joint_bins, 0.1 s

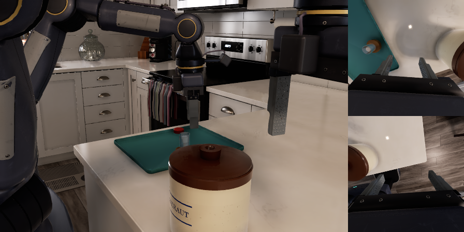R joints 48 9 37 67 -25 101 -13, 389 -447 275, -1 0 -100, -8 -100 0, 110. L joints -31 37 1 72 -18 79 12, 496 2 165, 5 -2 -100, -41 -91 0, 65. Torso joints 507. Base. Camera 104 -675 400, 43 86 -28, 89 -45 0

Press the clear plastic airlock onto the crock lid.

128 128 128 128 128 128 128 255 135 126 125 131 128 123 127 151 128 128 128 128
